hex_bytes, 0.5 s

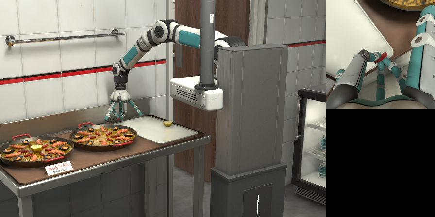R -232 648 2270, -3 100 -2, -61 0 79, 13, tips 0 -13 146, 109 -36 133, 8 12 147, -9 13 146, -106 -34 135. Base. Camera 705, 0 26 97, 100 0 0

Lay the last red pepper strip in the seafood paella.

C014FD72284D81C5EFF17800800800800800800800800800800800800800800800800800800
